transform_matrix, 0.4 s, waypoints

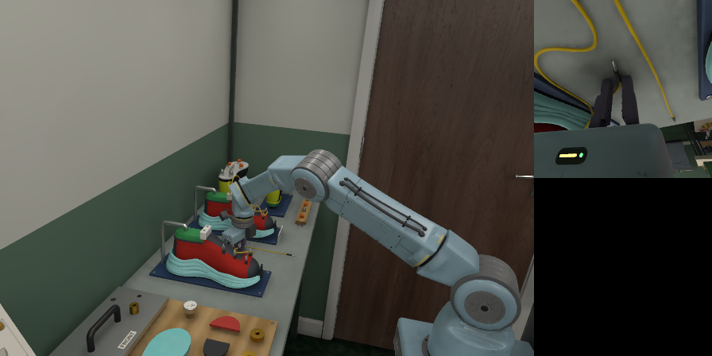R 642 -303 12, 0 0 -100, -34 -94 0, 14. Camera 367 722 630, 19 -92 -33, -97 -22 7
matrix: 0.941 -0.338 0.001 0.642 -0.338 -0.941 0.000 -0.303 0.001 0.000 -1.000 0.012; gripper: 0.014

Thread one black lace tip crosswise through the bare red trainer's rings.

matrix: 0.941 -0.337 0.001 0.642 -0.337 -0.941 -0.001 -0.302 0.001 0.000 -1.000 0.012; gripper: 0.000
